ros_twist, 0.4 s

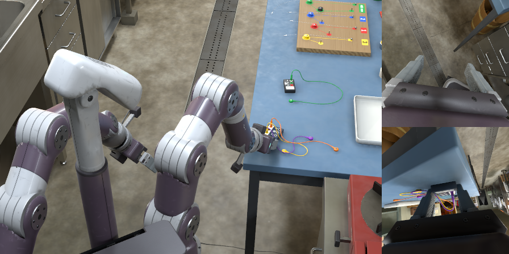R 330 -621 21, 42 -66 -63, 85 53 0, 49. L 390 -255 66, 17 -49 -85, -94 -33 0, 93. Camera -773 171 1216, 68 -34 -65, -46 -89 -2

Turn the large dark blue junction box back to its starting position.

right_twist: {linear: {x: 0.046, y: -0.119, z: 0.001}, angular: {x: -0.01, y: 0.01, z: 0.63}}
right_gripper: {position: 0.039}
left_twist: {linear: {x: 0.000, y: 0.000, z: 0.000}, angular: {x: 0.00, y: 0.00, z: 0.00}}
left_gripper: {position: 0.093}
